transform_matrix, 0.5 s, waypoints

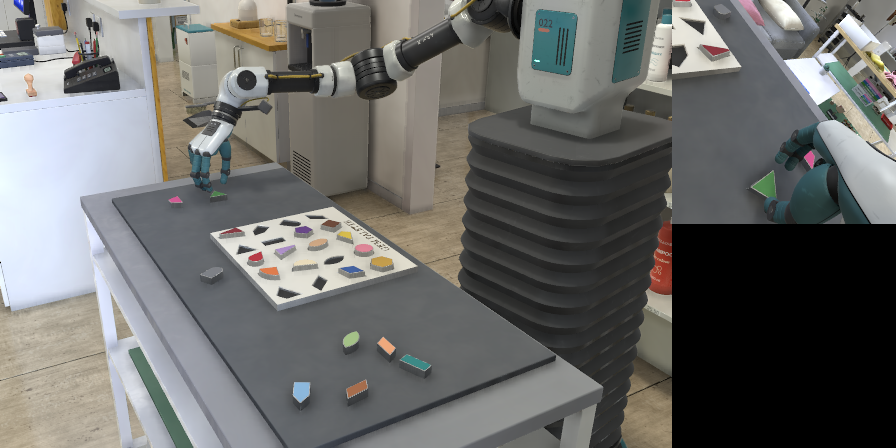R 466 -587 855, 0 0 -100, 97 26 0, 38, tips 15 20 124, 24 73 125, 6 73 126, -10 41 66, -21 39 60. Base. Camera 1205 755 1426, -58 -71 -41, -77 63 0
matrix: -0.262 0.965 0.001 0.466 0.965 0.262 -0.002 -0.587 -0.002 0.001 -1.000 0.855; gripper: 0.038; thumb: 0.015 0.020 0.124; index: 0.024 0.073 0.125; middle: 0.006 0.073 0.126; ring: -0.010 0.041 0.066; little: -0.021 0.039 0.060
base: 0.000 0.000 0.000

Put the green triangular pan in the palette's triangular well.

matrix: -0.262 0.965 0.001 0.464 0.965 0.262 -0.002 -0.586 -0.002 0.001 -1.000 0.840; index: 0.024 0.074 0.125; middle: 0.006 0.073 0.125
